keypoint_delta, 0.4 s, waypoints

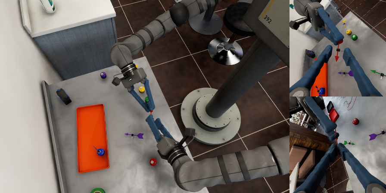R 32 738 302, 49 41 -77, -73 68 -10, 0. L 45 725 241, -39 42 82, 67 74 -6, 30. Camera 884, 1 90 43, 100 -1 0

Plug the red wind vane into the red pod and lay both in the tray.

R501501499 L507493496500500500500500500
